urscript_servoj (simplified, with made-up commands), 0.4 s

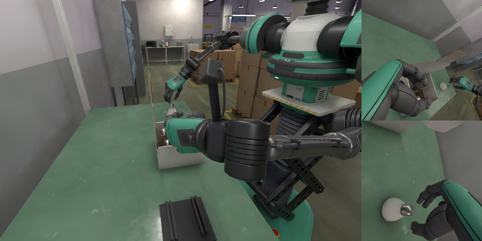R joints 22 90 -36 122 43 -44 20, 459 -384 107, 14 -39 -91, 91 42 -4, 37, tips 15 21 124, 24 72 125, 6 72 125, -10 40 66, -22 39 59. L joints 53 26 -15 59 101 -89 23, 571 148 247, -51 -85 -16, -84 44 31, 22, tips 15 -28 125, 24 -65 125, 6 -65 125, -10 -41 66, -21 -39 60. Torso joints 267. Base. Camera 712 506 422, -29 -85 -44, -94 33 -2
right: servoj([0.3787, 1.5726, -0.6313, 2.1296, 0.7451, -0.7749, 0.3486])
right: rq_move(158)
right: set_thumb([0.015, 0.021, 0.124])
right: set_index([0.024, 0.072, 0.125])
right: set_middle([0.006, 0.072, 0.125])
right: set_ring([-0.010, 0.040, 0.066])
right: set_little([-0.022, 0.039, 0.059])
left: servoj([0.9269, 0.4546, -0.2693, 1.0296, 1.7610, -1.5610, 0.4012])
left: rq_move(197)
left: set_thumb([0.015, -0.028, 0.125])
left: set_index([0.024, -0.065, 0.125])
left: set_middle([0.006, -0.065, 0.125])
left: set_ring([-0.010, -0.041, 0.066])
left: set_little([-0.021, -0.039, 0.060])
set_torso([0.267])
set_base([0.000, 0.000, 0.0000])

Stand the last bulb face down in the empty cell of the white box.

right: servoj([0.3519, 1.4878, -0.6555, 2.0852, 0.6485, -0.7751, 0.3638])
right: rq_move(189)
right: set_thumb([0.015, 0.027, 0.124])
right: set_index([0.024, 0.066, 0.125])
right: set_middle([0.006, 0.066, 0.125])
right: set_little([-0.021, 0.040, 0.059])
left: set_thumb([0.014, -0.028, 0.124])
left: set_index([0.023, -0.065, 0.125])
left: set_little([-0.021, -0.039, 0.059])
set_base([0.000, 0.000, -0.0002])
